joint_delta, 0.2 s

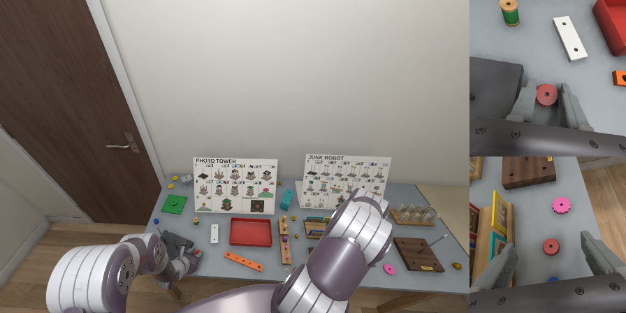R joints 61 58 49 61 -119 37 -16, 183 -656 859, -25 -65 -72, -94 34 1, 94. L joints -14 52 82 47 154 46 -1, 414 31 803, 53 -45 -72, -64 -76 0, 34. Torso joints 852. Base. Head -17 43. Camera 21 -27 1733, 70 -21 -69, -29 -96 0

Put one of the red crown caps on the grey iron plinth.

R500500500500499500501500 L510452511534474496501492 E500500
